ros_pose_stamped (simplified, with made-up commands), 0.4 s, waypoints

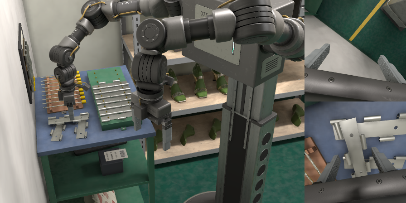R 448 -557 51, 0 0 -100, 49 87 0, 72. L 600 185 414, 0 0 -100, 0 100 0, 110. Base. Camera 1184 882 1105, -54 -64 -54, -75 66 -2
right_pose: {position: {x: 0.4482, y: -0.5569, z: 0.0507}, orientation: {x: -0.253, y: -0.967, z: -0.001, w: 0.001}}
right_gripper: {position: 0.0715}
left_pose: {position: {x: 0.6001, y: 0.1853, z: 0.4144}, orientation: {x: 0.000, y: -1.000, z: 0.000, w: 0.000}}
left_gripper: {position: 0.1100}
base: {forward: 0.0000, left: 0.0000, turn_left: 0.000}

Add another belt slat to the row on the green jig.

right_pose: {position: {x: 0.4480, y: -0.5568, z: 0.0280}, orientation: {x: -0.253, y: -0.967, z: -0.001, w: 0.001}}
left_pose: {position: {x: 0.6004, y: 0.1852, z: 0.4142}, orientation: {x: 0.000, y: -1.000, z: 0.000, w: 0.000}}
